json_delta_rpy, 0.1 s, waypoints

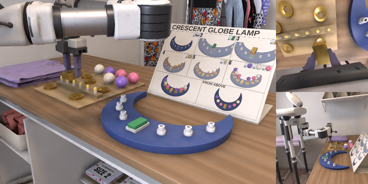R 549 138 109, 0 0 -100, 8 -100 0, 40. Base. Camera 72 -578 337, 71 61 -34, 66 -75 1

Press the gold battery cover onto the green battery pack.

{"arm": {"position": {"x": -7.4, "y": -79.1, "z": 1.3}, "rotation": {"roll": -0.1, "pitch": 0.1, "yaw": 1.0}, "grip": 0.00}, "base": {"forward": 0.1, "left": 0.0, "turn_left": 0.0}}
